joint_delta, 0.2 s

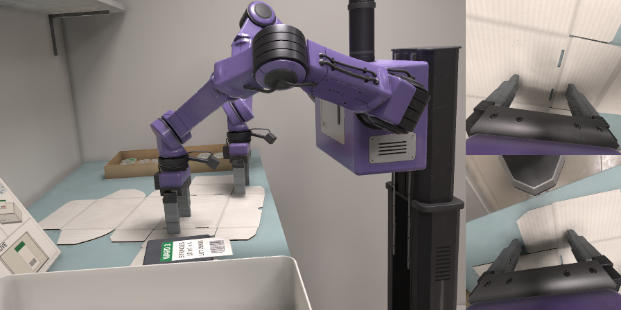R joints 144 18 35 131 -45 -44 95, 356 -102 19, 2 5 -100, 23 97 5, 94. L joints 118 22 48 92 -42 -72 59, 528 116 15, 0 0 -100, 23 97 0, 94. Torso joints 693. Base. Camera 483 1153 391, -8 -97 -22, -99 10 -7

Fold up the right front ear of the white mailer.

R482479508480502507504500 L489496497494495507497500 B500500500
